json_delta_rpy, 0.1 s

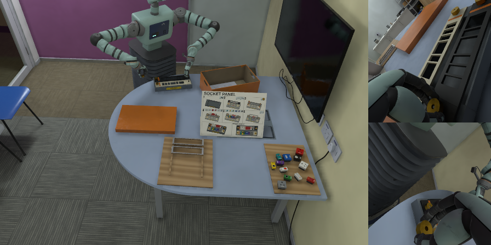R 321 -301 131, 0 0 -100, -18 98 0, 16, tips 13 24 104, 20 53 105, 5 53 105. L 432 47 60, 0 1 -100, -60 80 1, 16, tips 12 -24 104, 21 -53 105, 5 -52 105. Base. Camera 2024 -1198 1419, -58 45 -68, 60 80 2

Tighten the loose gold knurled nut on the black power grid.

{"right": {"grip": 0.02}, "left": {"rotation": {"roll": -0.2, "pitch": 0.3, "yaw": -8.4}, "grip": 0.02}}
